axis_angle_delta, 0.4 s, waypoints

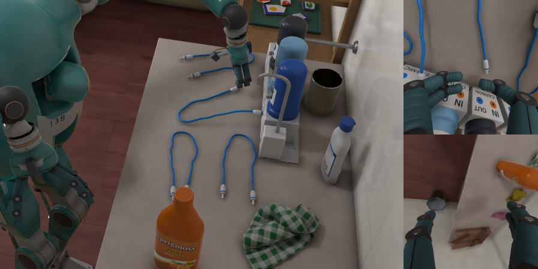R 345 -335 285, 41 -12 -90, 74 62 25, 126, tips 0 -75 146, 12 74 147, -12 74 147. L 453 464 82, 16 10 -98, -63 77 -3, 26, tips 0 22 130, 12 -21 131, -12 -21 131. Camera 862 -944 1309, -24 66 -71, 90 43 9

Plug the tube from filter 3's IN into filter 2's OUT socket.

right position: 0.1 0.0 0.0; index: 0.0 0.0 0.0; middle: 0.0 0.0 0.0
left position: -1.8 2.9 -3.3; rotation: -0.06 0.61 0.79 7.1; gripper: 2.6; thumb: 0.0 0.0 0.0; index: 0.0 0.0 0.0; middle: 0.0 0.0 0.0
